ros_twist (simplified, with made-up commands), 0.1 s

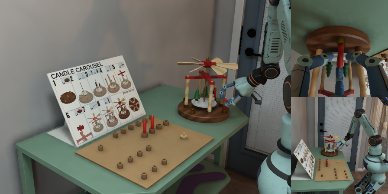R 365 -328 909, 68 4 -74, 30 90 32, 31, tips 0 -23 146, 19 13 146, -22 12 146. Base. Camera -200 1002 1436, 58 -74 -35, -79 -62 2

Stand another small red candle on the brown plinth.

twist: {linear: {x: -0.057, y: 0.088, z: 0.090}, angular: {x: 0.15, y: 0.19, z: -0.09}}
gripper: {position: 0.032}
thumb: {thumb_x: 0.000, thumb_y: 0.000, thumb_z: 0.000}
index: {index_x: 0.000, index_y: 0.000, index_z: 0.000}
middle: {middle_x: 0.000, middle_y: 0.000, middle_z: 0.000}
cmd_vel: {linear: {x: 0.000, y: 0.000}, angular: {z: 0.00}}
